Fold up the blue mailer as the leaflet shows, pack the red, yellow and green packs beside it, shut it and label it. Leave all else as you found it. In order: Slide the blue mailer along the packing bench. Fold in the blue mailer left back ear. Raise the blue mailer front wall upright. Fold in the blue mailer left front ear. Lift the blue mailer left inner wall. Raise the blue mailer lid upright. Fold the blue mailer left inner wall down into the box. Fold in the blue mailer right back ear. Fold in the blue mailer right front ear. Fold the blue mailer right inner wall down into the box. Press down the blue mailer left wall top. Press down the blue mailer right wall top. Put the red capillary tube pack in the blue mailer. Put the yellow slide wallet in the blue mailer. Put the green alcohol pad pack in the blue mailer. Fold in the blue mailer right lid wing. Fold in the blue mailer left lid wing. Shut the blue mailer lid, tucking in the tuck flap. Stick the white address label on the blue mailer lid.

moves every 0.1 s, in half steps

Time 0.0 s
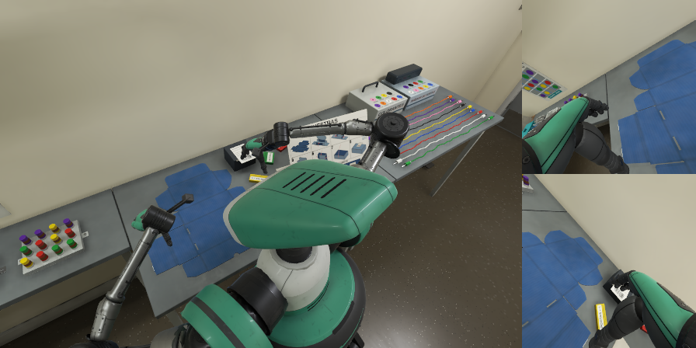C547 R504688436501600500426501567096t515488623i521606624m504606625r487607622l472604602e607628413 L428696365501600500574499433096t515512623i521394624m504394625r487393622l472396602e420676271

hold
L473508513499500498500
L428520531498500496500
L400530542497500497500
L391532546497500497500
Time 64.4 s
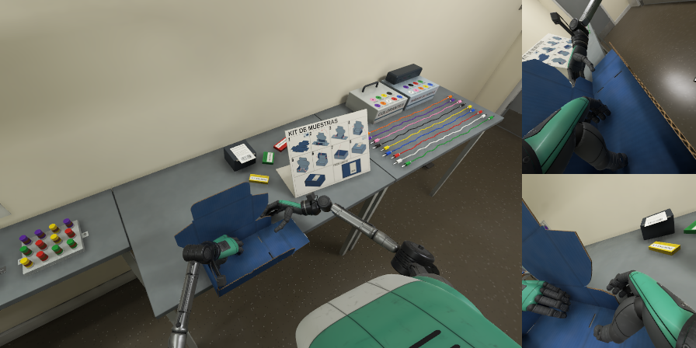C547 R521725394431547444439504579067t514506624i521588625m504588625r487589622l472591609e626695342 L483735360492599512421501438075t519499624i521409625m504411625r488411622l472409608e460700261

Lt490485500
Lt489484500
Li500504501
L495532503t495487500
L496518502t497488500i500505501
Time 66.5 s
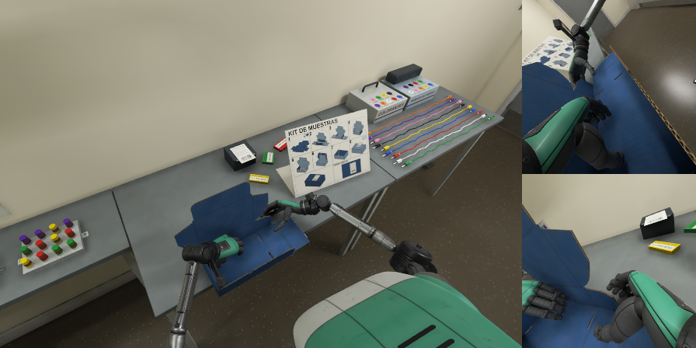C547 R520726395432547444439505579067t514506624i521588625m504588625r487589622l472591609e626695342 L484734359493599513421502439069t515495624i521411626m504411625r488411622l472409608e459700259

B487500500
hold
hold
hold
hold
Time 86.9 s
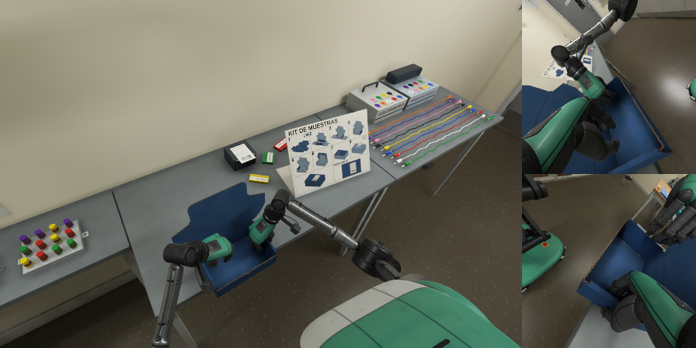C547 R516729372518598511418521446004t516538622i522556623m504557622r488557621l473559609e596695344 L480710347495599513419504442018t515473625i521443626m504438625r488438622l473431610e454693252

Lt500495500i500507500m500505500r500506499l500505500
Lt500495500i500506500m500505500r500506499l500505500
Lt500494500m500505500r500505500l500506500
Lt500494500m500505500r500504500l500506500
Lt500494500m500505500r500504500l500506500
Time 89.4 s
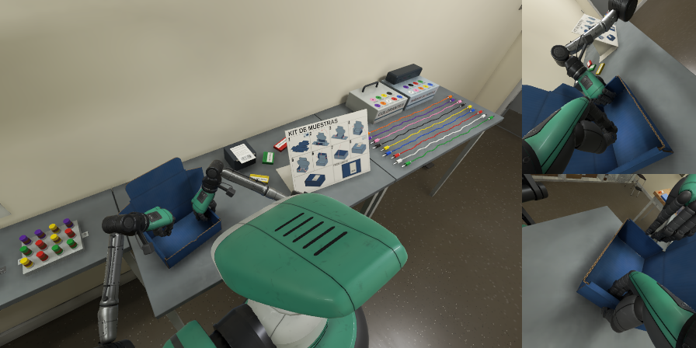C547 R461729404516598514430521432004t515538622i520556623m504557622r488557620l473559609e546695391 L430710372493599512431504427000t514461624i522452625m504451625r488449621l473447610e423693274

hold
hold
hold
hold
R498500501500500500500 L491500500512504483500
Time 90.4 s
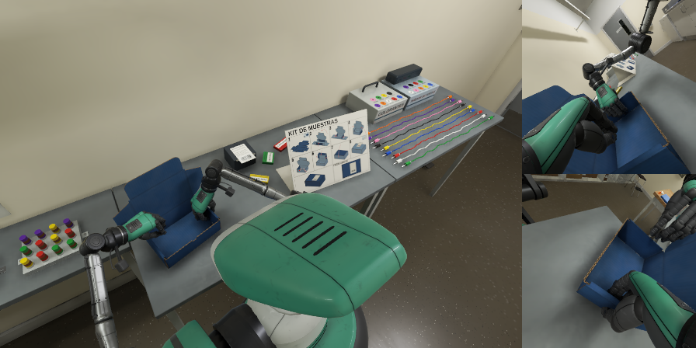C547 R461729404515598514430520432004t515538622i520556623m504557622r488557620l473559609e545695392 L426710372532587537437549439000t514461624i521452625m504451625r488449621l473447610e427700271

R503500501493500508500t501509497i500495499m500499500r500499500 L484516499525508464500
R503498503487502515500t500499500i500501500m500501500r500501500l500501500 L485526500521506470500
R503500503490502511500t500499500i500501500l500502500 L492538502511502482500
R501498502494500507500t500499500i500502500m500502500r500502500l500503500 L500544500
R503494501492500510500t500498500i500502500m500503500r500503500l500503500 L499536498500500500500
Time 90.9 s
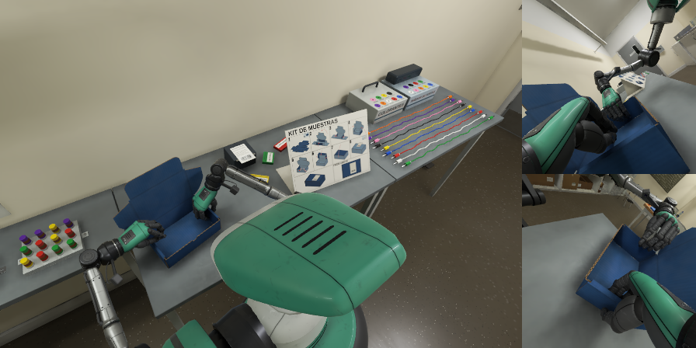C547 R461729404506600506429509430009t515535623i520559624m504560622r488559620l473561609e547696391 L424718373549574546447567448000t514461624i521452625m504451625r488449621l473447610e432705273

R503490501485502516500t500493500i500506500m500506500r500507500l500507500 L500526500
Rt500487501i500513501m500512502r500511501l500510500 L500522500
R501492502495500504500m500510502r499510501l500510500 L500526500
R499466503494500505500t500493501i501506501m500506502l499507500 L500526500
R499434503489500510500r500503500l499504500 L500524500t501501499
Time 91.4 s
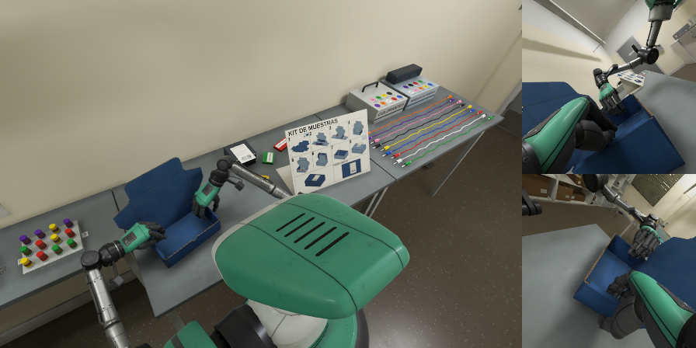C547 R462722404497600498428496431035t515522624i521572625m504572625r488571621l473574609e550697391 L424720372548575547446567449000t514456623i522449626m504449625r488449621l473447610e433705274

R497418503486500513500 Lt500502499i500500499
R497422503483500517500t500504500i500498500m500498500r500498500l500497500
R489444501478500523500i500496500m500496500r500496500l500495500
R480472496472500526500t500504500i500496500m500496500l500495500 Li501500499
R475490494470500530500t500503500i500496500m500496500r500496500l500495500 Li501499499
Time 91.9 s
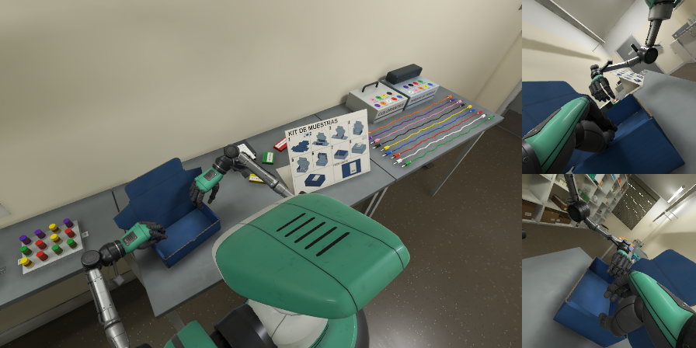C547 R459707403477595478432468434027t515526624i521568625m504568625r488568621l473570609e549697391 L424720373547575546445566448000t514456622i522449626m504449625r488449621l473447610e433705274

R475496494468500530500t500503500i500496500m500496500r500496500l500495500 Lt500503500
R477500493470500530500i500496500m500496500r500496500l500495500
R477506493470500530500t500503500i500496500m500496500r500496500l500495500
R480520494474500525500i500496500m500496500r500496500l500495500 Li500499500
R482534495482500517500t500503500i500496500m500496500r500496500l500495500
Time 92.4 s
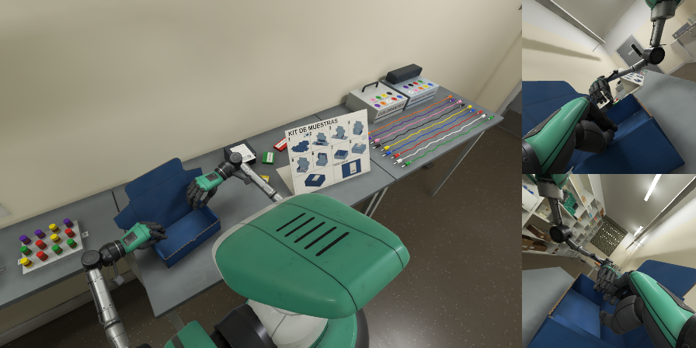C547 R453708400454577456445436446017t515530624i521561625m504562625r488562621l473561609e546703385 L424720373547575546445566448000t514455622i523449626m504448625r488449621l473447610e433705274

R489544496491500509500t500503500i500496500m500496500r500496500l500495500
R496546500t500503500i500496500m500496500r500496500l500495500 Lt499504500
R496538502t500503500i500495500m500496500r500496500l500495500
R496528502t500504500i500495500m500495500r500496500l500496500 Lt499505500i501499500
R498528501t500502501i500495500m500495500r500496500l500497500
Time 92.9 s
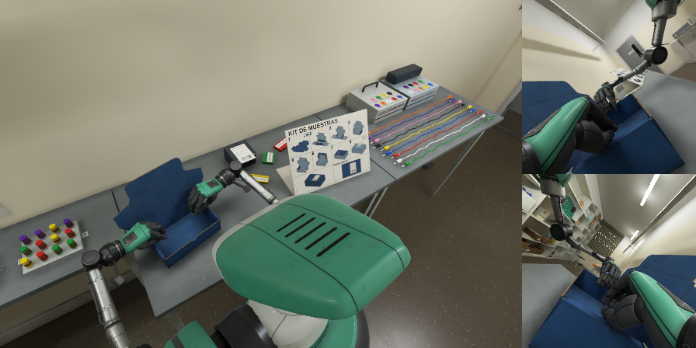C547 R452716400451574454447433448000t515540623i521554625m504555625r488556621l473554609e545705382 L425720373547575546445566448000t513455621i523449626m504448626r488449621l473447610e433705274

R498532501t500500501i500495500m500495500r500496500 Li501498500
R498536501t500499502r500496500 L496530500
R498538501t500499502 L496538500i500498500
R496536500t500496501i499495498 L496540502m500503499
R496532500t501498501i499493498m500497499 L496538502
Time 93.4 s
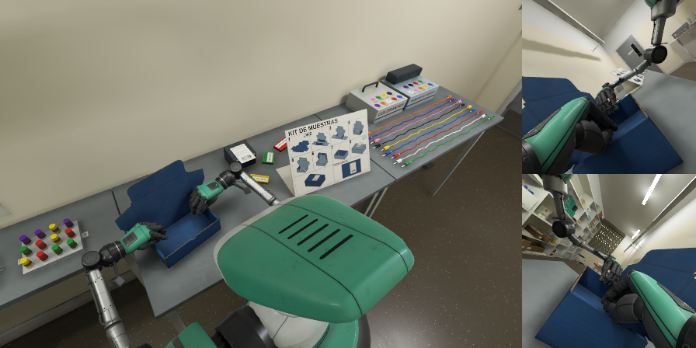C547 R452719400452575455447434447000t514548623i521555627m504553626r488551621l473553609e545705382 L425720372547575547445566449000t513452619i523448626m504447626r488449621l473447610e433705274

Ri499493498
Rt501497501
Rt501495501i500494498
Lt499509502
Li501498500
Rt501495500
hold
Rt500495500 Lt499510502
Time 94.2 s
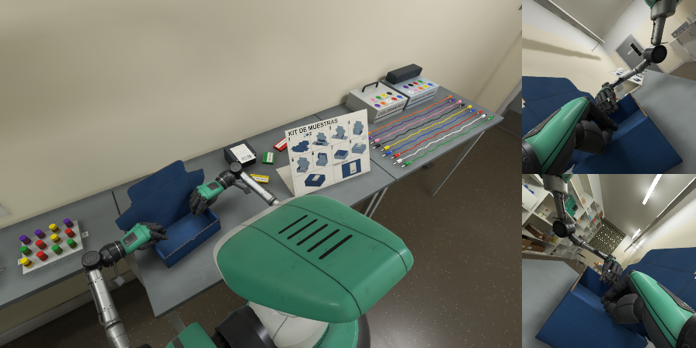C547 R452719400452575455447434447000t514549622i522555627m504553626r488551621l473553609e545705382 L425720372546575546445566449000t513451619i524448626m504446627r488449621l473447610e433705274

Rt500496500
Rt500496501 L497538503
R496538502t500495501 L496544502
R496544502 L496548502
R494546501
R494540501 L497544503
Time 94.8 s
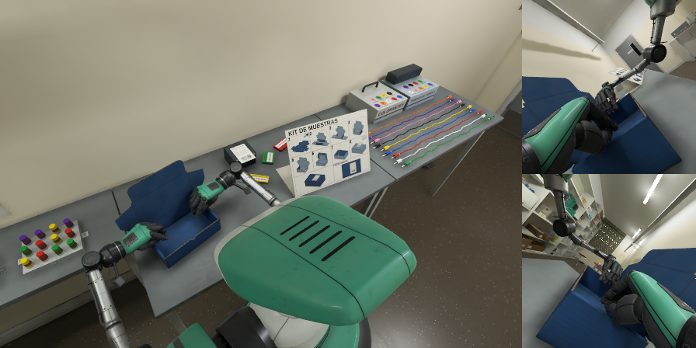C547 R452719400452576456447435446000t514550621i522555627m504553626r488551621l473553609e545705382 L425721372546576547444565449000t512450618i524448626m504445627r488449621l473447610e433705274

R494524501 L497528503
R494504501i500495498 L497512503
R495488503t500494501i500495499 L497496503t499511503
R499470503 L496476495
R510440498m500498499 L491446471499494498500i501497501
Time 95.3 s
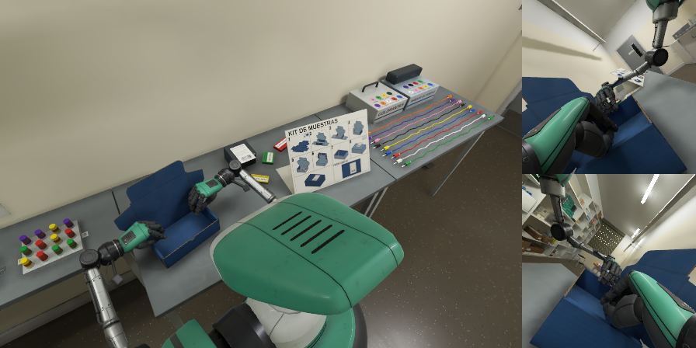C547 R452714400452575454446434448000t514544622i523552626m504550625r488551621l473553609e546706382 L424717372547575546446566447000t512459620i523450626m504450625r488449621l473447610e432705273

R529422491 L489426443496488502500t499504501m500501499l499499500
R560434483 L484444408492480506500t499511502i502488502m500491501r499491502l498491501e491496396
R582454477498500501500 L480472386488474508500t499526503i501475503m499476503r499477502l498479502
R592464475e580520487 L478488376486472509500t500531502i500469501m500468501r500475500l501472500
R593466477498500501500e582514486 L478494376485472509500t502523500i499479498m500477498r500477498l501478498
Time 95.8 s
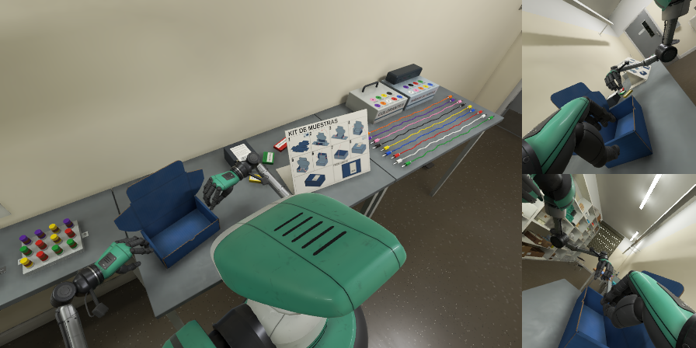C547 R471699395452575454446434448000t514544622i523552626m504550625r488551621l473553609e560709381 L417706344531583547455556431050t511488624i524423630m504423627r487425623l472422611e432704245

R593466477i499498499 L479496378485472509500t502510499i497490497m500488498l501488498
R584470477 L479498378485472511500t502502500i498493497m500496499r500493499l500495499
R552482485 L480502375485470511500i499495498e567486403
L480504375485470509500t501499501i499497499
L478506376485470509500i499500499
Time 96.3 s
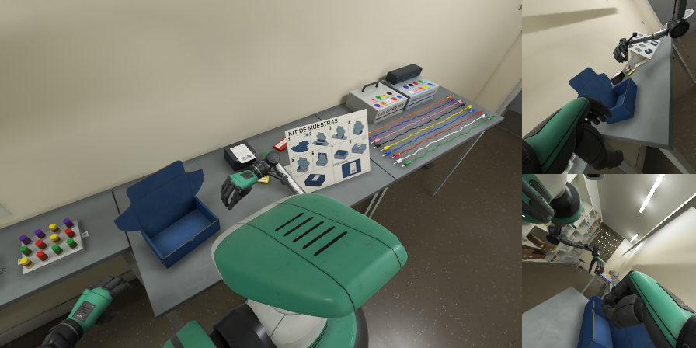C547 R485693390451574454446433448000t514542622i522549625m504550625r488551621l473553609e573710378 L410705311510590542472543414063t514493624i522415626m504416625r487415621l472414609e447699216

L476504377485470509500
L476502377485470509500t501499500
L476500377485470509500
L475500375485470509500t501499500
Ri500501501 L475500375485470509500
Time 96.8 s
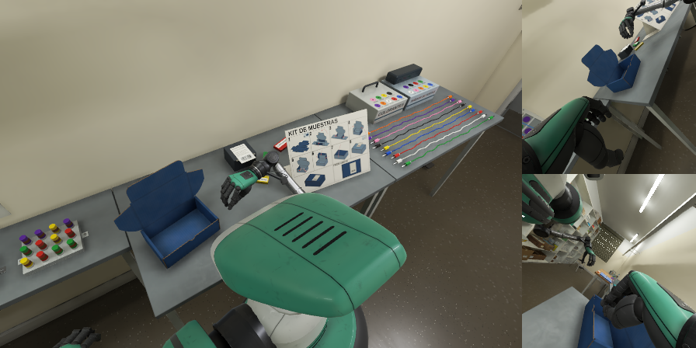C547 R485694391452574454447433448000t514542622i522549625m504550625r488551621l473553609e573710378 L403705277491595530494530405061t515491624i521415625m504416625r487415621l472414609e468700207

L475500375485470509500
L475500375485468509500e549488486
Ri500499500 L475502375485468509500
L478504387485472507500
L487504429491482504500
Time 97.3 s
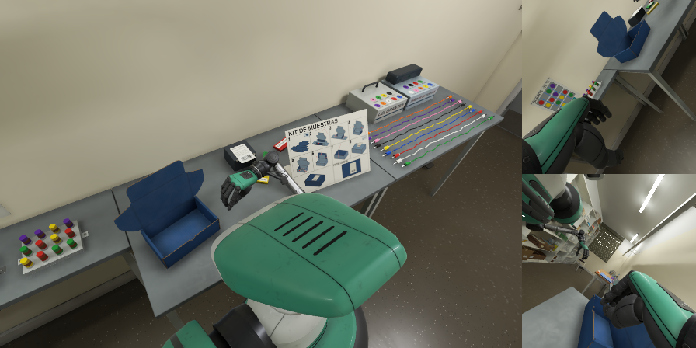C547 R485694390452574454447433448000t514543622i522552626m504550625r488551621l473553609e573710378 L397704246477596514518518403061t515491624i521415625m504416625r487415621l472414609e481699204

hold
hold
Rt500501500i500498499
hold
hold
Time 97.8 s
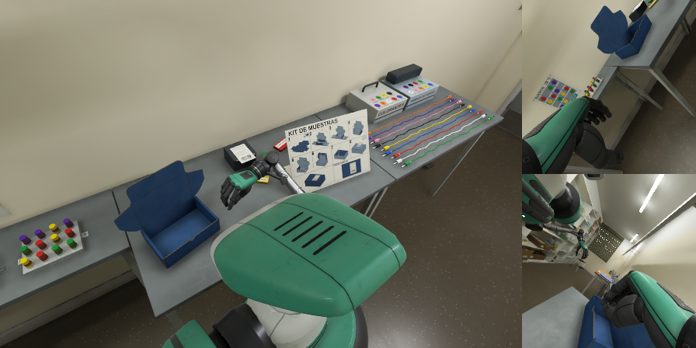C547 R485694391452574454446433448000t514543622i523551626m504550625r488551621l473553609e573710378 L396705244476596512519517403061t515491624i521415625m504416625r487415621l472414609e482699204

R502500499
R505498497
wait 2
Rt500501500
hold
Ri499498499
Rt500501500 B500498495
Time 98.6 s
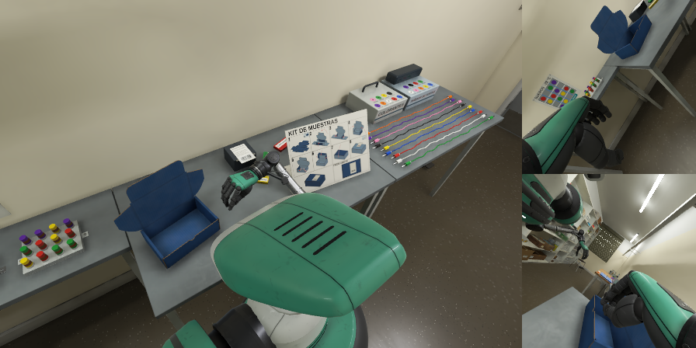C547 R485693390452575454446433448000t514543622i522552626m504550625r488551621l473553609e573710378 L396705244476596512519517403061t515491624i521415625m504416625r487415621l472414609e482699204

B501494486
B503488475
R502500504498500501500 B504483465
R503502505 B504479456
B504475447
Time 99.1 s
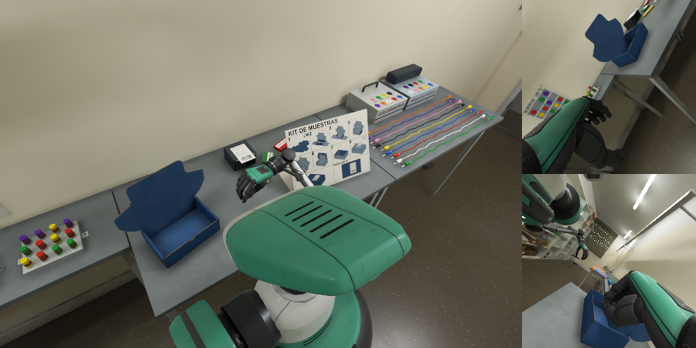C547 R500693400447574459441433454000t514544622i522552626m504550625r488551621l473553609e587710378 L397705264478596515509517402061t515491624i521415625m504416625r487415621l472414609e478699215

Rt500501500 B505471439
B505468432
B505466427
R503500501i499497500 B505464423
B506463421
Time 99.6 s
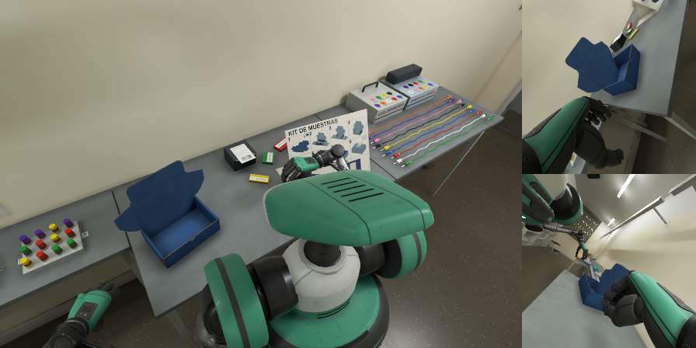C547 R542694417438574474432433471000t514544623i522552626m504550625r488551621l473553609e620710374 L407705313482596520484517403061t515491624i521415625m504416625r487415621l472414609e473699244

B506463421
B506463422
Ri500497499 B505464424
B505466427
B505469433
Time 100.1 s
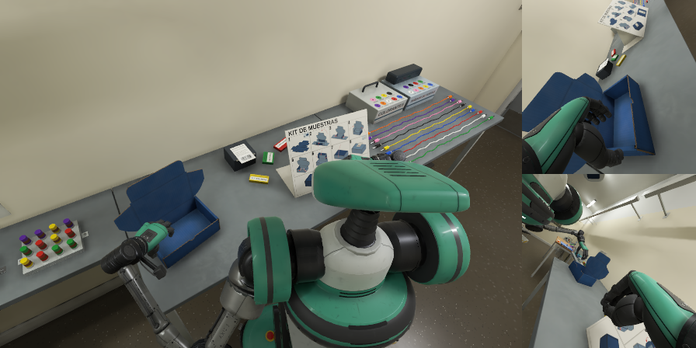C547 R593694423433574492426433492000t514544623i522552626m504550625r488551621l473553609e654710359 L433705362489596524456517412061t515491624i521415625m504416625r487415621l472414609e476699277

B505472440
B504476447
B504480456
B503484466
B502488476
